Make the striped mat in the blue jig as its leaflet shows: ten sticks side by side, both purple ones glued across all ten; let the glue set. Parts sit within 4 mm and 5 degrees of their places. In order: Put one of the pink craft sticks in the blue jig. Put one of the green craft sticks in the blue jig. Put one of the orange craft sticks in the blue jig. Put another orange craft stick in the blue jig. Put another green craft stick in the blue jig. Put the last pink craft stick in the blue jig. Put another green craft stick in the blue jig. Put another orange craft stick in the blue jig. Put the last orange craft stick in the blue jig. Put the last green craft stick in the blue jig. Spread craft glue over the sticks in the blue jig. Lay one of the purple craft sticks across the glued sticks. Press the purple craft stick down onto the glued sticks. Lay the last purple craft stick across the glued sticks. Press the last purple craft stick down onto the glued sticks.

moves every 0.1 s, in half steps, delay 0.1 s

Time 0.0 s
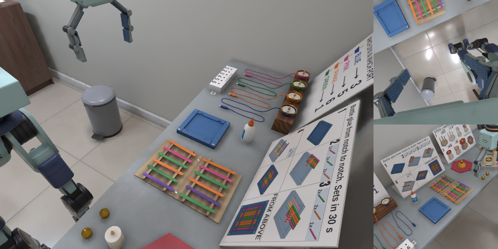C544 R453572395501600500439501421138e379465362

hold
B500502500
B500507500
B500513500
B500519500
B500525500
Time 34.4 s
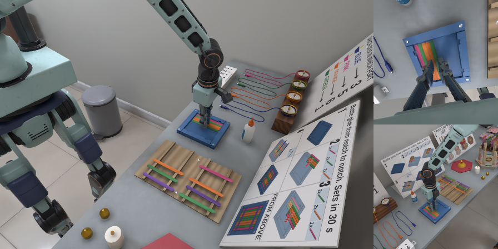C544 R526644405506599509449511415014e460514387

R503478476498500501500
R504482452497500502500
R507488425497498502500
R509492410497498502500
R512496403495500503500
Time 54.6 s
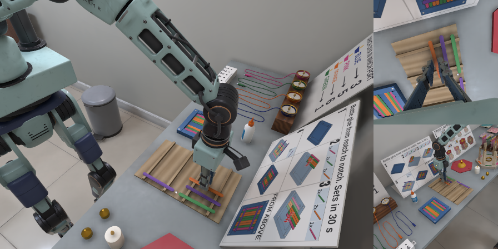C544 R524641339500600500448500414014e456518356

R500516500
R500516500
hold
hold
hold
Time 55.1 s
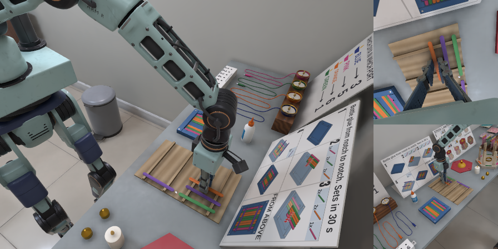C544 R524644339500600500448500414014e457520356

R500500500500500500495
hold
hold
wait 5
R500498500
R500488500500500500497
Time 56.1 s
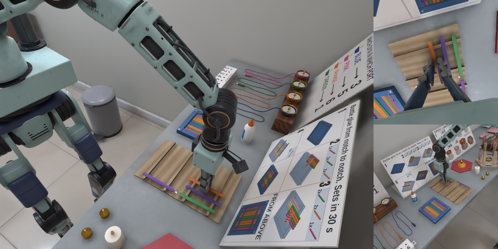C544 R524645339500600500448500414010e457520356

R499478506
R499476527
R501480555
R501488584
R502492600
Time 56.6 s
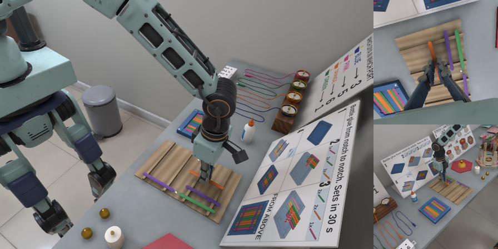C544 R524640345500600500448500414009e456516359

R501496608
R500498607
R500502607
R501504605
R501506608500498500500
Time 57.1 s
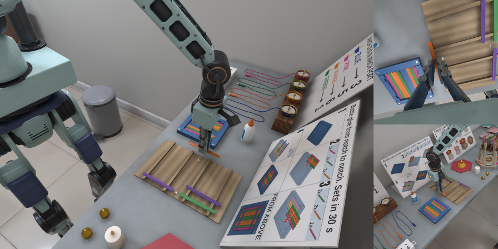C544 R524639373500600500448500414009e458511375

R501508605
R500512589
R500516568
R500518536
R501516512
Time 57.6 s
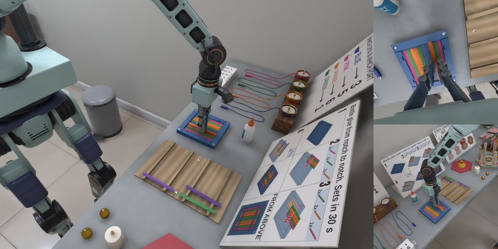C544 R524642399500600500449499414009e460513389

hold
R500502500
hold
hold
R499500498500500500504
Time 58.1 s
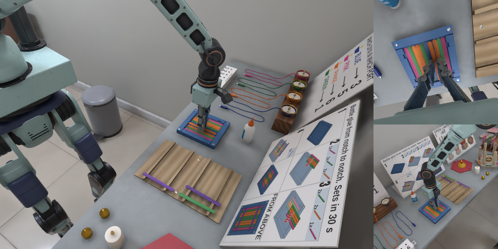C544 R524644400500600500449500414009e460514390

hold
hold
hold
hold
R500488500
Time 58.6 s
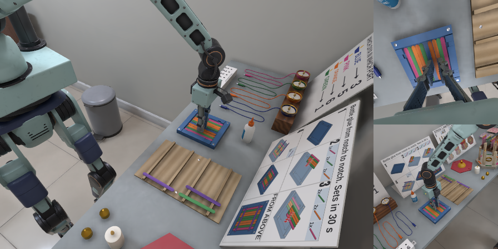C544 R523644400500600500449500414014e460514390

R499478496
R498478472
R496484445
R492490416
R489492401500498500500
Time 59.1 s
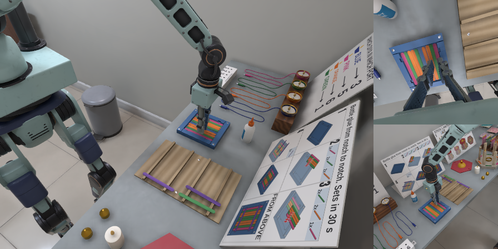C544 R523640392500600500449500414014e459511387

R488494392
R488496390
R488500392
R489500391500498500500
R489502391
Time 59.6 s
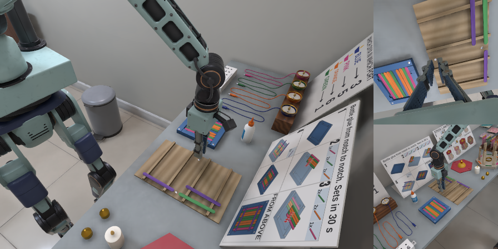C544 R520639363500600500450500413014e456509371

R488502390
R489504391
R489508394
R491510412500498500500
R492512431
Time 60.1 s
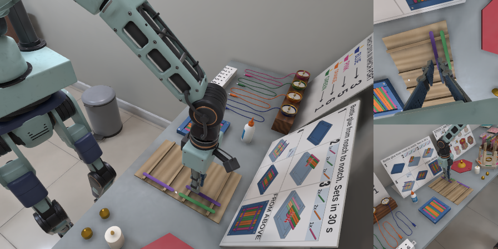C544 R517640334500600500451500413014e453513354

R496508462
R499504488
hold
hold
R500506500
